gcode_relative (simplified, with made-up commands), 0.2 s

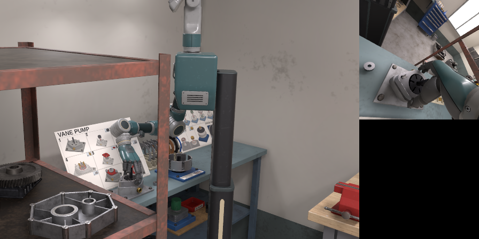R 292 14 71, 7 8 -99, -62 79 2, 91, tips 15 -7 124, 24 100 126, 6 99 126, -10 41 59, -22 41 53. Base. Camera 49 1605 706, 3 -97 -23, -100 -3 3

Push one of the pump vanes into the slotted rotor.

G91 G1 X-0.3 Y0.4 Z22.4 A0.0 B0.0 C0.0 S92.4
M100 (ring) 0.0 -0.5 3.7
M100 (little) -0.2 -0.9 3.2
